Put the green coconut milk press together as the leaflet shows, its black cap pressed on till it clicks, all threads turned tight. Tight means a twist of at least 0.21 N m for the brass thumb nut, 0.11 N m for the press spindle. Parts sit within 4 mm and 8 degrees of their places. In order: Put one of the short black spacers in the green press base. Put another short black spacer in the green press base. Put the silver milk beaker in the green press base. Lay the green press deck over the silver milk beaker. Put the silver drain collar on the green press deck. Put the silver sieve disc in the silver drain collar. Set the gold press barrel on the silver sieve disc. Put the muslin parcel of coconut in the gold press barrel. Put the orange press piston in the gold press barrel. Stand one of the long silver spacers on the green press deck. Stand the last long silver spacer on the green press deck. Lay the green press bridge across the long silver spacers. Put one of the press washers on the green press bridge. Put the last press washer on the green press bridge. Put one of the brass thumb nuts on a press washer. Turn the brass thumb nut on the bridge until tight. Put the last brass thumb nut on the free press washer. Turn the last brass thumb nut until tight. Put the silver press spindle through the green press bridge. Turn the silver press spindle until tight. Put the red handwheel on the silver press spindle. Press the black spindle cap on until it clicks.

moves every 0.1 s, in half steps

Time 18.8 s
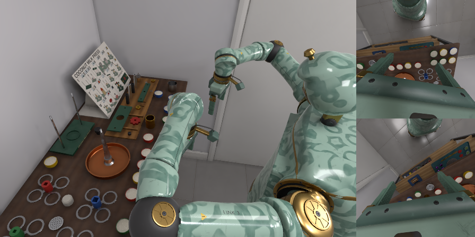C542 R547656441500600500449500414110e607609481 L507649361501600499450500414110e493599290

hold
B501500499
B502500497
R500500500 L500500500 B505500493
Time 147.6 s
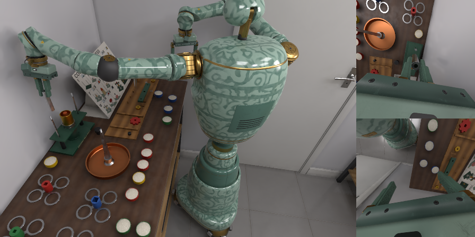C542 R513648532500600500403500474110e583586550 L371644436496598479402500520019e442606429

hold
hold
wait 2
L499500494
L497500485
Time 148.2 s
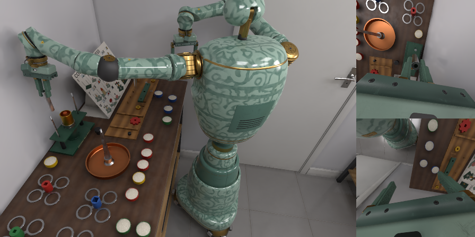C542 R513648532500600500403500474110e583586550 L371645435496598479402500520019e442607429

L494500478
L494502475
L496506482
L499510489
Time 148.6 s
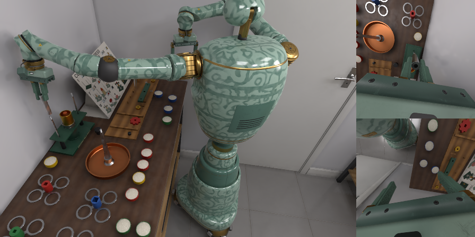C542 R513648532500600500403500474110e583586550 L370646431496598479402500520019e442607430

L501512496
L501512498
L501512498
L500510500
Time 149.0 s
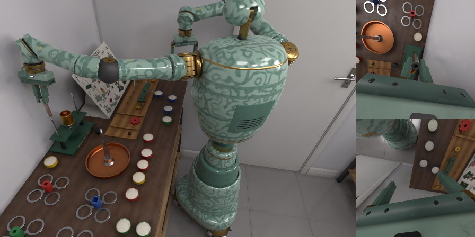C542 R513648532500600500403500474110e583586550 L370649430496598479402500520019e442608429

L502508501
L502504501
hold
hold
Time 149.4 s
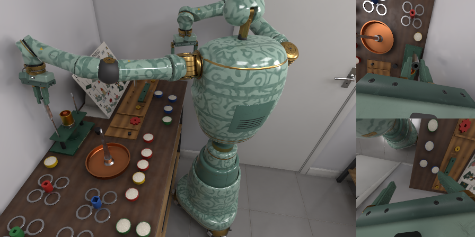C542 R513648532500600500403500474110e583586550 L370650430496598479402500520019e442608428

L500510500
L503520500
L503520500
L501512498
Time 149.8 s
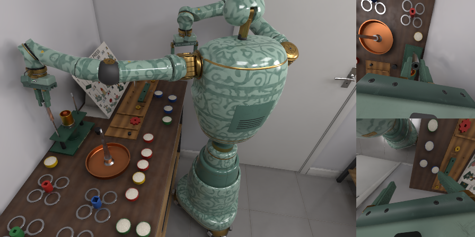C542 R513648532500600500403500474110e583586550 L370654430496598479402500520019e443609427

L500506500
hold
hold
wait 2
L501510498
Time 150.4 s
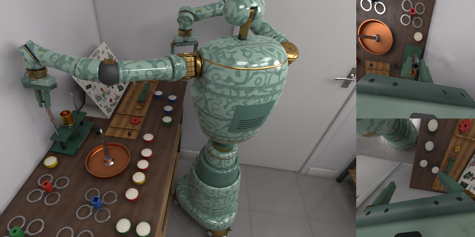C542 R513648532500600500403500474110e583586550 L370654430496598479402500520019e442609427

L501526498
L501548498
L503566500
L502578501
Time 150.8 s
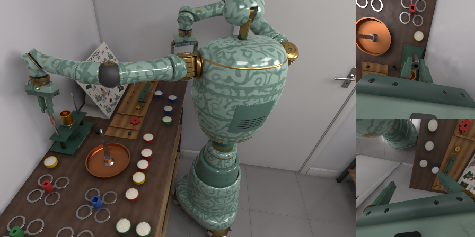C542 R513648532500600500403500474110e583586550 L370662430496598479402500520019e443611426

L500580500
L500568500
L503550500
L503530500
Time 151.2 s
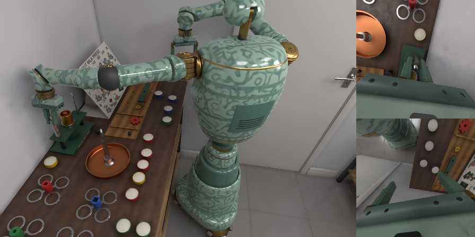C542 R513648532500600500403500474110e583586550 L370679430496598479402500520019e442615427

L503514500
hold
hold
hold
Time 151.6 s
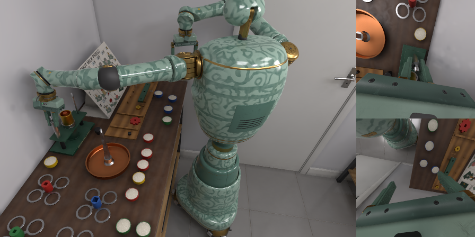C542 R513648532500600500403500474110e583586550 L370681430496598479402500520019e442615427

L500502500500500497512
hold
L500502500500500500500
hold
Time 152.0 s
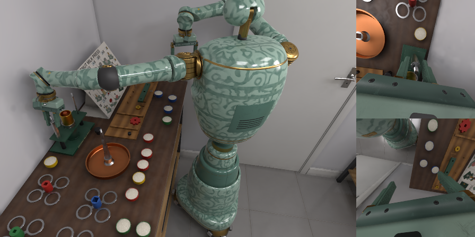C542 R513648532500600500403500474110e583586550 L370682430496598479402501520031e442615427

L503490500
L503476500
L502456501
L505436506
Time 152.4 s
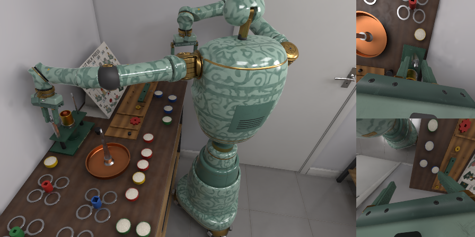C542 R513648532500600500403500474110e583586550 L370675431496598479402501520031e442614426

L513432523500498500500e505490491
L523444543501498498500e506488492
L533466566504498498500e506486492
L542488586504496498500e506486495
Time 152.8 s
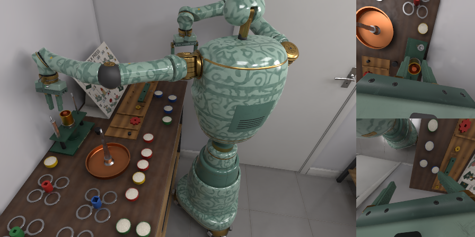C542 R513648532500600500403500474110e583586550 L376665441497598481402501518031e444611424

L550502596506496499500e501492498
L553508602504496498500
L555508603504496498500
L555508603506496499500
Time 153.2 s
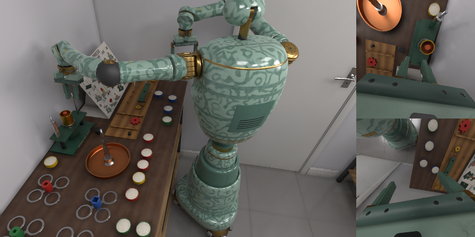C542 R513648532500600500403500474110e583586550 L386667462498598483401500516031e443609425

L553506604507496498500
L552508603507496498500
L552508603504496498500
L553508602504496498500
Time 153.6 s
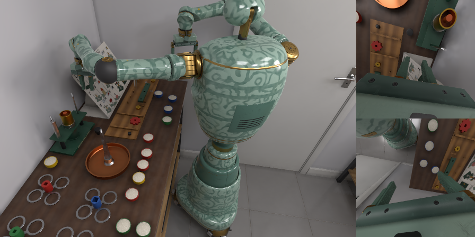C542 R513648532500600500403500474110e583586550 L397668484499599486401500513031e440610432

L553510602506496499500
L551512600506496499500
L550516599506498499500
L551522597506498499500
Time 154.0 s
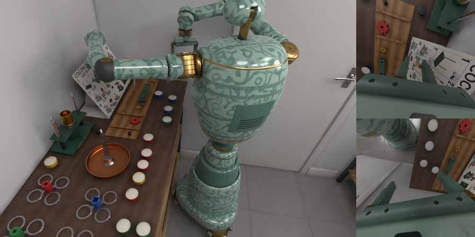C542 R513648532500600500403500474110e583586550 L408672506499599489401500510031e436616443

L551526597506496499500
L551528597506496499500
L550526599506496499500
L550526596506496499500e497534579
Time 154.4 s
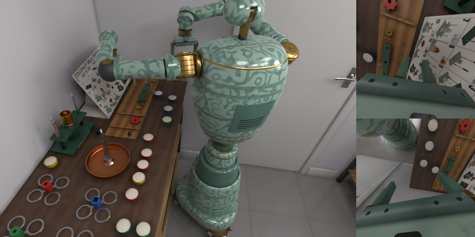C542 R513648532500600500403500474110e583586550 L419678527500600493400500507031e433625458

L550528596506498499503
L548526598506498499500
L551528597504496501500
L551528597504496501500
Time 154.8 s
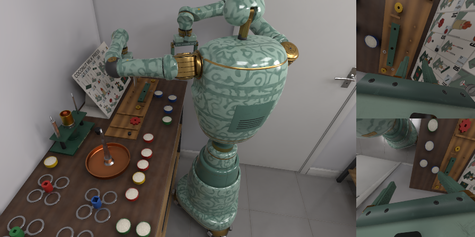C542 R513648532500600500403500474110e583586550 L429684548500600495400500505034e435632476

L548526592506496499500
L542524586506498499500
L535520570504498501500
L526514548504498501500
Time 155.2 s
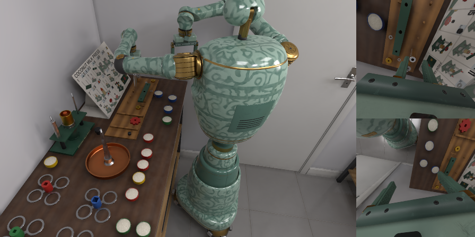C542 R513648532500600500403500474110e583586550 L437688563501600498400501503034e441637492

L515508527
L505502509
hold
hold
L500506500
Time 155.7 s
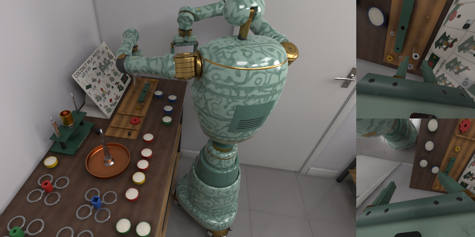C542 R513648532500600500403500474110e583586550 L439689567501600499400501502034e443638495

L500514500
L501524498
L501532498
L500538500
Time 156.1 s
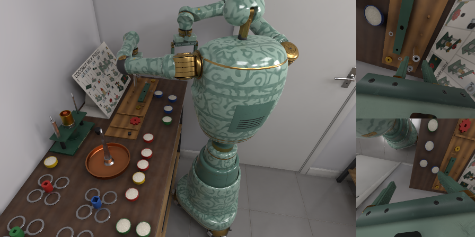C542 R513648532500600500403500474110e583586550 L439694567501600499400501502034e443640495

L500540500
L501536498
L501526498502500501500
L500514500
